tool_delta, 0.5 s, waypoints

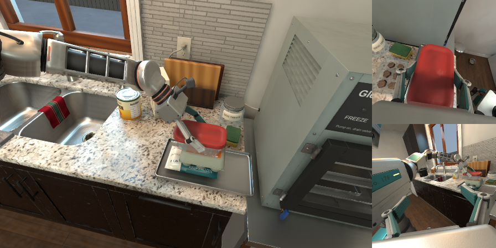R 108 305 -174, -65 7 76, 76 -1 65, 144. L 86 448 466, 70 70 -14, -20 0 -98, 102. Camera 601, 4 65 76, 100 -7 0

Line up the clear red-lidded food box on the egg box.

R500500500500500500501 L506500499500500500492
